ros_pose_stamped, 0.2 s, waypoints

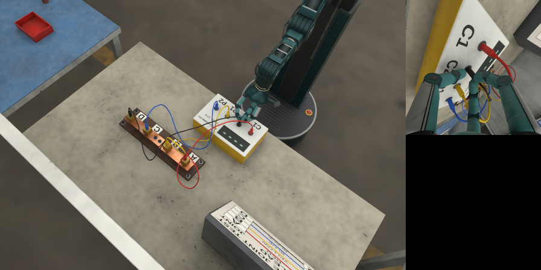R 669 34 121, 66 -3 -75, 75 -1 66, 13, tips 0 -25 152, 9 5 149, -8 5 149. Base. Camera 1303 287 1228, -38 -26 -89, -63 78 4
pose: {position: {x: 0.6691, y: 0.0339, z: 0.1211}, orientation: {x: 0.669, y: 0.655, z: 0.238, w: 0.258}}
gripper: {position: 0.0130}
thumb: {thumb_x: 0.0000, thumb_y: -0.0251, thumb_z: 0.1522}
index: {index_x: 0.0087, index_y: 0.0050, index_z: 0.1488}
middle: {middle_x: -0.0080, middle_y: 0.0046, middle_z: 0.1492}
base: {forward: 0.0000, left: 0.0000, turn_left: 0.000}

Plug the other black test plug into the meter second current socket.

pose: {position: {x: 0.6691, y: 0.0341, z: 0.1236}, orientation: {x: 0.668, y: 0.656, z: 0.238, w: 0.258}}
gripper: {position: 0.0000}
thumb: {thumb_x: 0.0000, thumb_y: -0.0251, thumb_z: 0.1526}
index: {index_x: -0.0023, index_y: -0.0012, index_z: 0.1420}
middle: {middle_x: 0.0030, middle_y: -0.0014, middle_z: 0.1421}
base: {forward: -0.0002, left: 0.0000, turn_left: 0.001}
